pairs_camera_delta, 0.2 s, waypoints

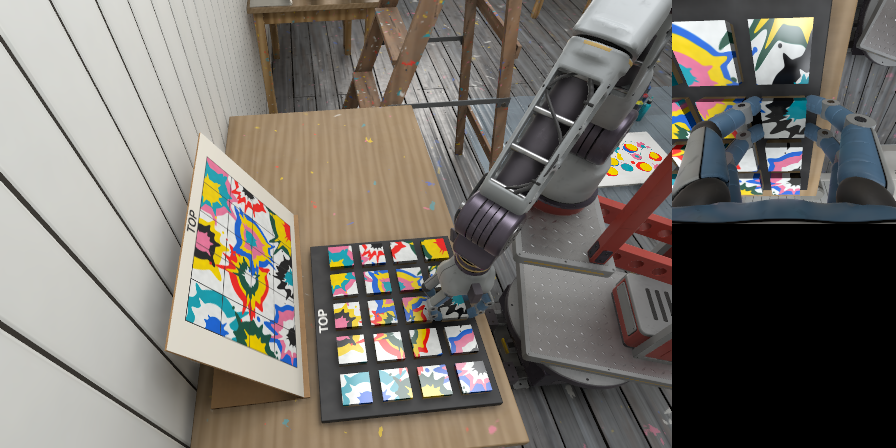R 226 158 786, 0 64 77, 100 -7 6, 45, tips 19 -31 146, 18 30 146, -18 30 146, -18 -31 146. Camera 746, -1 -63 -78

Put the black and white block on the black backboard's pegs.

position x=+0 y=+2 z=+2 rotation rx=+0.1 ry=+0.2 rz=-0.1 grip=+1 thumb thumb_x=+0 thumb_y=-1 thumb_z=+0 index index_x=+0 index_y=+1 index_z=+0 middle middle_x=+0 middle_y=+1 middle_z=+0 ring ring_x=+0 ring_y=-1 ring_z=+0
